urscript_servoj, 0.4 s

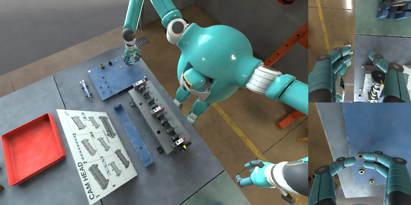R joints 79 131 -100 139 89 -54 38, 208 -458 18, 3 0 -100, 97 -26 3, 16, tips 0 -17 129, 12 16 130, -12 16 130. L joints 133 100 -107 109 -67 94 17, 385 391 227, -1 1 -100, 97 -26 -1, 42, tips 0 31 145, 12 -29 146, -12 -29 147. Torso joints 470. Base. Camera 597 123 822, -29 -29 -91, -68 73 -1
servoj([1.3740, 2.2817, -1.7404, 2.4180, 1.5466, -0.9434, 0.6715]) # right
rq_move(224) # right
set_thumb([0.000, -0.017, 0.129]) # right
set_index([0.012, 0.016, 0.130]) # right
set_middle([-0.012, 0.016, 0.130]) # right
servoj([2.3151, 1.7383, -1.8693, 1.8993, -1.1729, 1.6451, 0.2986]) # left
rq_move(169) # left
set_thumb([0.000, 0.031, 0.145]) # left
set_index([0.012, -0.029, 0.146]) # left
set_middle([-0.012, -0.029, 0.147]) # left
set_torso([0.470])
set_base([0.000, 0.000, 0.0000])

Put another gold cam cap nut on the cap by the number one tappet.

servoj([1.3416, 2.2489, -1.7855, 2.4139, 1.4674, -0.8685, 0.7182]) # right
set_thumb([0.000, -0.018, 0.129]) # right
set_thumb([0.000, 0.030, 0.146]) # left
set_middle([-0.012, -0.029, 0.146]) # left
